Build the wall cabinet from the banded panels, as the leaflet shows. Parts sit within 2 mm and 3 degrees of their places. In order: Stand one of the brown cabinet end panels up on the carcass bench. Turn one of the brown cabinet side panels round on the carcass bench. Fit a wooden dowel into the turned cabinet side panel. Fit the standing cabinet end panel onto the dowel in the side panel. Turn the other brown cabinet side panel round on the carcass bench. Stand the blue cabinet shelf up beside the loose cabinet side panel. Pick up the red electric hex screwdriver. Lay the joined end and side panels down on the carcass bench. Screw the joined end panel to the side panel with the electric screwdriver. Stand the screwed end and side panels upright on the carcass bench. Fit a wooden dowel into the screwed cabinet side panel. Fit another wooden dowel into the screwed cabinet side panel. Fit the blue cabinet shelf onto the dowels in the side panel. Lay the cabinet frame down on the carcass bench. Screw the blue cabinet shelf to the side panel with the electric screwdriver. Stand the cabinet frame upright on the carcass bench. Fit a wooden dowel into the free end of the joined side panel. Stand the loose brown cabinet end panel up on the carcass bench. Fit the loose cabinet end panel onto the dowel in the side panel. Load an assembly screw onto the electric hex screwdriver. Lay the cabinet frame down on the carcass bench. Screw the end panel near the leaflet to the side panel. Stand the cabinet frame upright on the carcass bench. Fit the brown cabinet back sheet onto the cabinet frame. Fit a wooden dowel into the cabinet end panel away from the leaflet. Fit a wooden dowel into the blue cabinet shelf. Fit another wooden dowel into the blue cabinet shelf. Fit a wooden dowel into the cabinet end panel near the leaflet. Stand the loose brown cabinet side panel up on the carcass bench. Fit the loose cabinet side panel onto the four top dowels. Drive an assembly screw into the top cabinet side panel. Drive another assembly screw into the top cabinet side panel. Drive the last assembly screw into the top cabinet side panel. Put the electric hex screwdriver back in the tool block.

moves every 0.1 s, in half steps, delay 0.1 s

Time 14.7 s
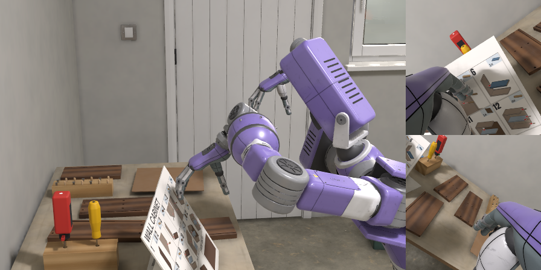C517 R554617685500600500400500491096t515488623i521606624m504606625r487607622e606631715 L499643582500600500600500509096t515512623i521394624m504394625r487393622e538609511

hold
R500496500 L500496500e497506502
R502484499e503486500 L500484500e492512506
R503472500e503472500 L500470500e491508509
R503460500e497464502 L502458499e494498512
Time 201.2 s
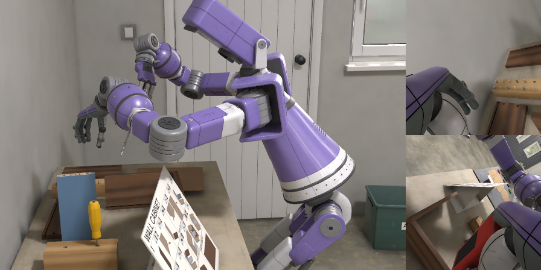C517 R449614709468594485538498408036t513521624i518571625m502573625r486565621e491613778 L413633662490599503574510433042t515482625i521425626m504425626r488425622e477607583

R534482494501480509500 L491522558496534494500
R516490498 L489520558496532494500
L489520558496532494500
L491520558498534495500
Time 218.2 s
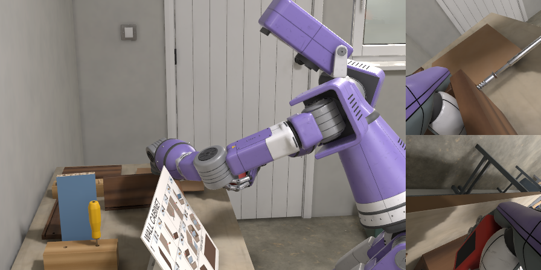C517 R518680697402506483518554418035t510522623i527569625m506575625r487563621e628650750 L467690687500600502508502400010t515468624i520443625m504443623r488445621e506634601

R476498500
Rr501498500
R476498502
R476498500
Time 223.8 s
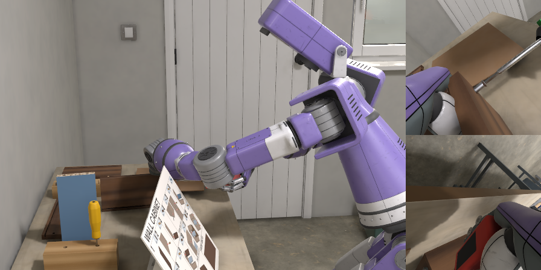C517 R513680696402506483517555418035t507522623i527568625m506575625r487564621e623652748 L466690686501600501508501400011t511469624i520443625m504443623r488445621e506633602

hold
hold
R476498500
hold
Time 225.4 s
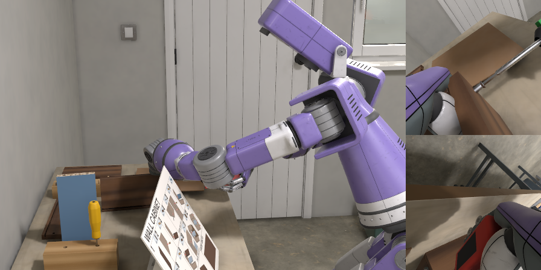C517 R512680696402506483518555419035t507522623i527568625m506575625r486564621e623653748 L466690686501600501508501400011t511469624i520443625m504443623r488445621e506633602

hold
R476496500
hold
hold
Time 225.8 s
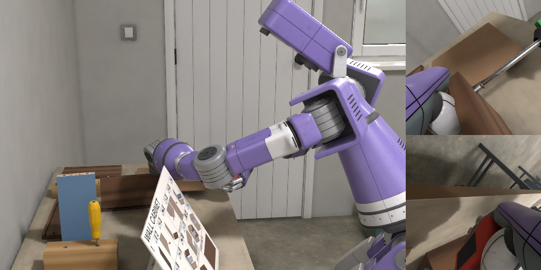C517 R512680696402506483518556419035t507522623i527568625m506575625r486564621e623653748 L466690686501600501508501400011t511469624i520443625m504443623r488445621e506633602

R476496498
hold
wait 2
R474496499
hold
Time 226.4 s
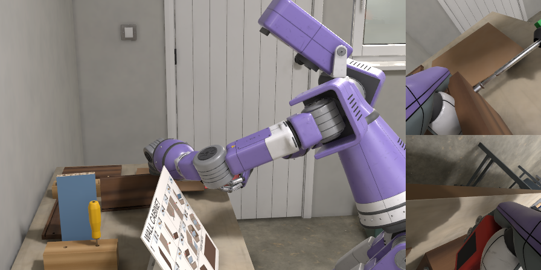C517 R512680696402506483517555419035t507522623i527568625m506575625r486564621e623653748 L466690686501600501508501400011t511469624i520443625m504443623r488445621e506633602

hold
hold
hold
hold
hold
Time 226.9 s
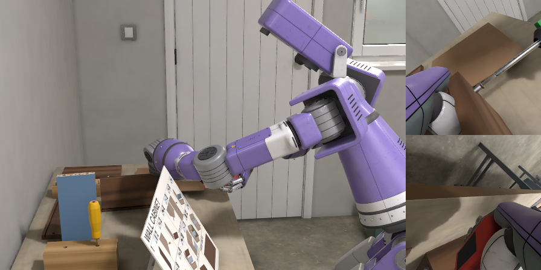C517 R512680696402506483517555419035t507522623i527567625m506575625r486564621e623653748 L466690686501600501508501400011t511469624i520443625m504443623r488445621e506633602

hold
hold
hold
R476496500
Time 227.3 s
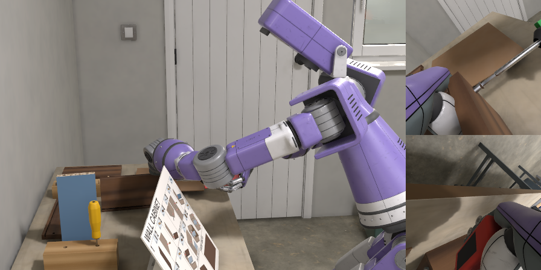C517 R512680696402506483517555419035t507522623i527568625m506575625r486564621e622653748 L466690686502600501508501400011t511469624i520443625m504443623r488445621e506633602

hold
hold
R474498497
hold
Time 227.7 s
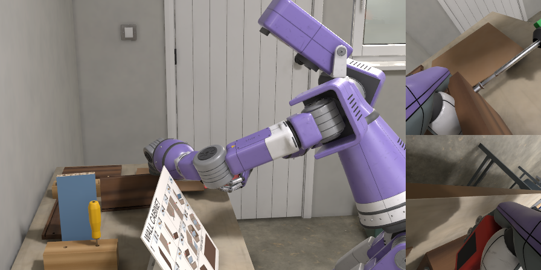C517 R512680696402506483518556419035t506522623i527567625m506575625r486564621e622653748 L466690686502600501508501400011t511469624i520443625m504443623r488445621e506633602

R476496498
hold
hold
hold
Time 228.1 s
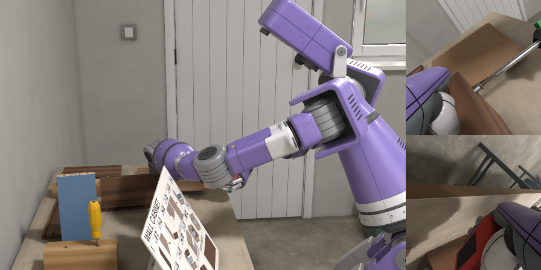C517 R512680696402506483517555419035t506522623i527567625m506575625r486564621e622653748 L466690686502600501508501400011t511469624i520443625m504443623r488445621e506633602

hold
hold
hold
R476496498
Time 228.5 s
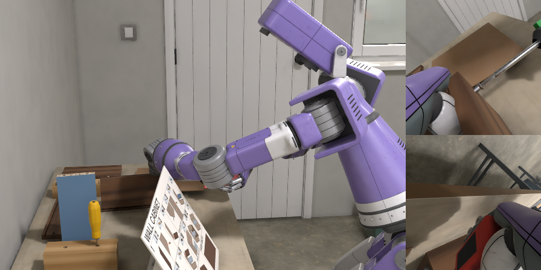C517 R511680696402506483518556419035t506522623i527567625m506575625r486564621e622653748 L466690686502600501508501400011t511469624i520443625m504444623r488445621e506633602

hold
hold
hold
hold
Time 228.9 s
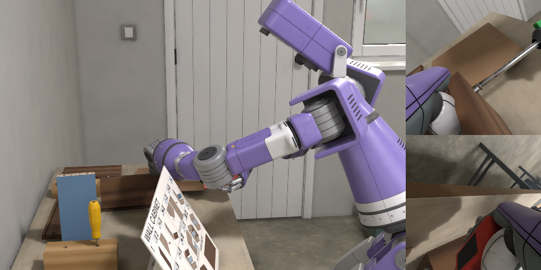C517 R511680696402506483517556419034t505522623i527567625m506575625r486565621e622653748 L466690686502600501508501400011t511469624i520443625m504444623r488445621e506633602

hold
hold
R476496498
R476496498
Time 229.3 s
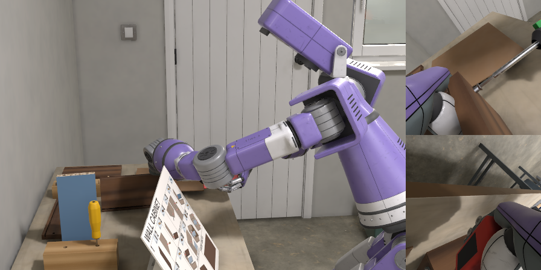C517 R511680696402506483518556419034t505522623i527567625m506575625r486565621e622653748 L466690686502600501508501400011t511469624i520443625m504444623r488445621e506633602

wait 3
R474496497
hold
R476494498
hold
hold
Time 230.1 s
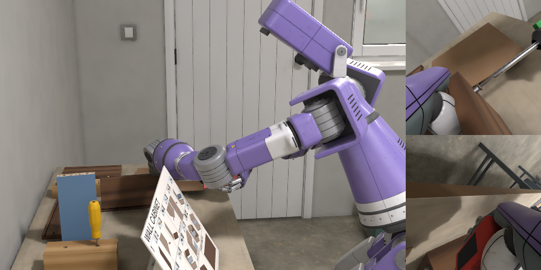C517 R511680696402506483518555419034t505522623i527567625m506575625r486565621e622653748 L466690686502600501508501400011t511469624i520443625m504444623r488445621e506633602

hold
hold
hold
R474496497
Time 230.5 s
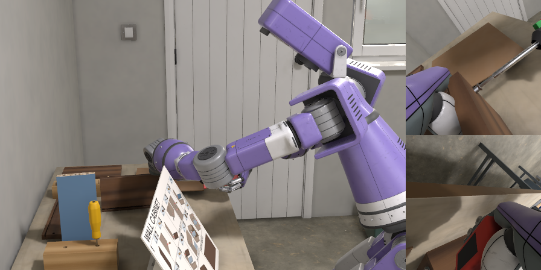C517 R511680696402506483518556419034t505522623i527567625m506575625r486565621e622653748 L466690686502600501508501400011t511469624i520443625m504444623r488445621e506633602

hold
hold
hold
hold
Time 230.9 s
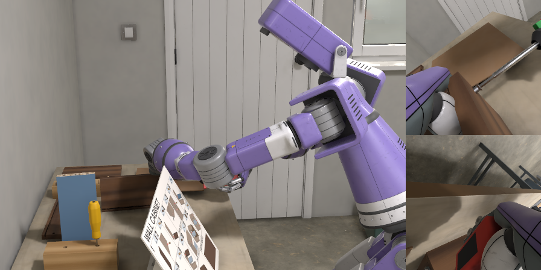C517 R511680696402506483517556419034t505522623i527567625m506575625r486565621e622653748 L466690686502600501508501400011t511469624i520443625m504444623r488445621e506633602

R476496498
hold
R476496498
hold
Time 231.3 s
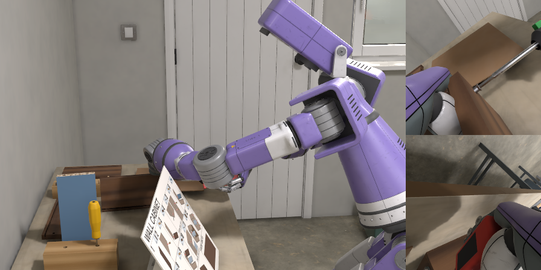C517 R511680696402506483518556419034t505522623i527567625m506575625r486565621e622653748 L466690686502600501508501400011t511469624i520443625m504444623r488445621e506633602

hold
hold
R474496497
hold
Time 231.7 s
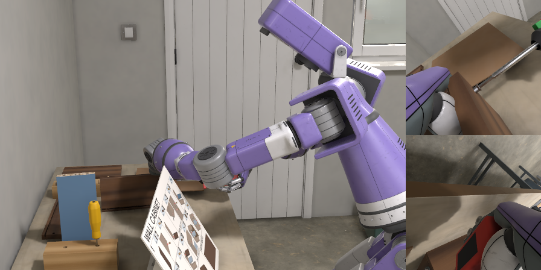C517 R511680696402506483517556419034t505522623i527567625m506575625r486565621e622653748 L466690686502600501508501400011t511469624i520443625m504444623r488445621e506633602

R476496498
hold
hold
hold
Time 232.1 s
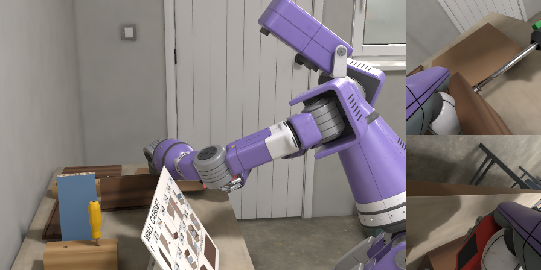C517 R511680696402506483518556419034t505522623i527567625m506575625r486565621e621653748 L466690686502600501508501400011t511469624i520443625m504444623r488445621e506633602

R476496498
hold
hold
hold
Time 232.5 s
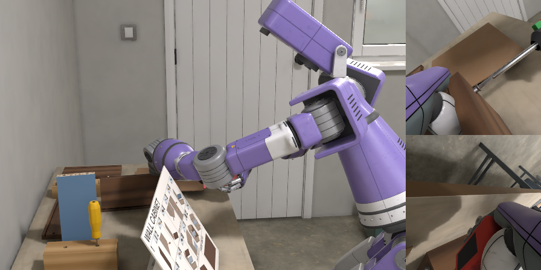C517 R511680696402506483517556419034t505522623i527567625m506575625r486565621e621653748 L466690686502600501508501400011t511469624i520443625m504444623r488445621e506633602

hold
hold
hold
Rr502494498
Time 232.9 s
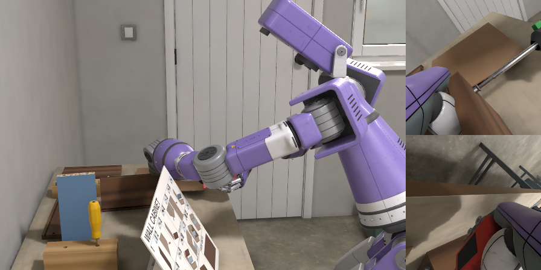C517 R511680696402506483517556419034t505522623i527567625m506575625r486565621e621653748 L466690686502600501508501400011t511469624i520443625m504444623r488445621e506633602

hold
hold
R476496498
R476496498
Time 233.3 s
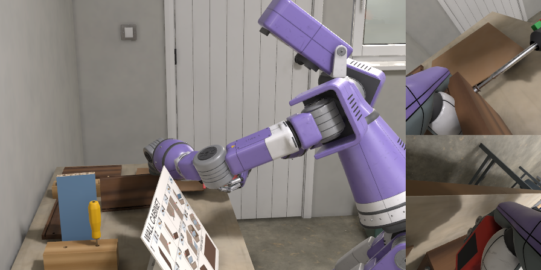C517 R510680696402506483518556419034t505522623i527567625m506575625r487565621e621653748 L466690686502600501508501400011t511469624i520443625m504444623r488445621e506633602

hold
hold
hold
R476496498
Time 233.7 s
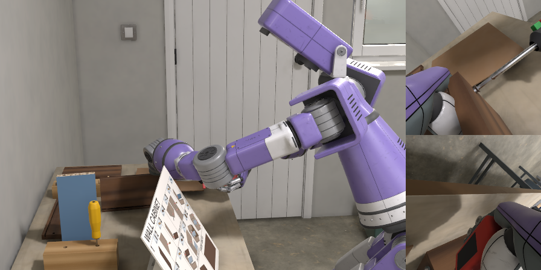C517 R510680696402506483518556419034t505522623i527567625m506575625r487565621e621653748 L466690686502600501508501400011t511469624i520443625m504444623r488445621e506633602

hold
hold
hold
hold
hold
R474496499
hold
R476496500
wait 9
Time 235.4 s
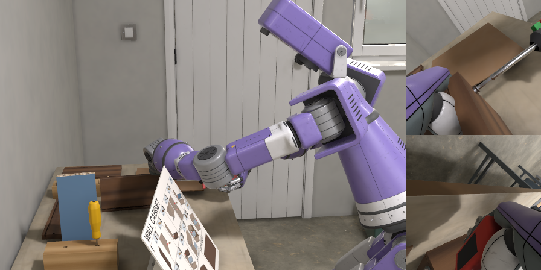C517 R510680696402506483518555419034t505522623i527567625m506575625r487565621e621653748 L466690686502600501508501400011t511469624i520443625m504444623r488445621e506633602

hold
hold
R476496498
hold
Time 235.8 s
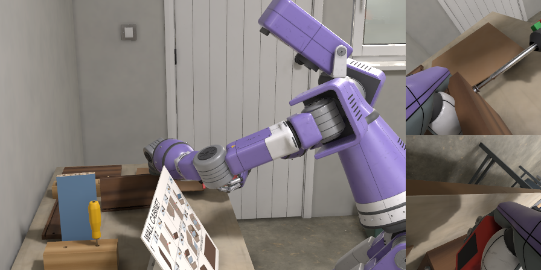C517 R510680696402506483518556419034t505522623i527567625m506575625r487565621e621653748 L466690686502600501508501400011t511469624i520443625m504444623r488445621e506633602

hold
R476496498
hold
hold
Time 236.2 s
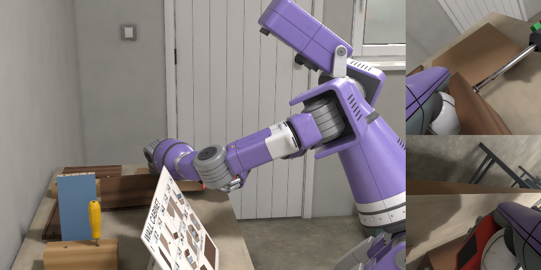C517 R510680696402506483518556419034t505522623i527567625m506575625r487565621e621654747 L466690686502600501508501400011t511469624i520443625m504444623r488445621e506633602

hold
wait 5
R474496497
hold
R476494498
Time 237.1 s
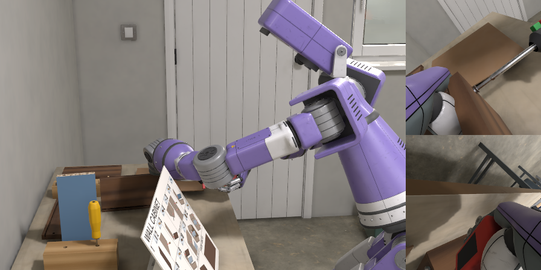C517 R510681696402506483518556419034t505522623i527567625m506575625r487565621e621654747 L466690686502600501508501400011t511469624i520443625m504444623r488445621e506633602

hold
hold
R476496498
hold
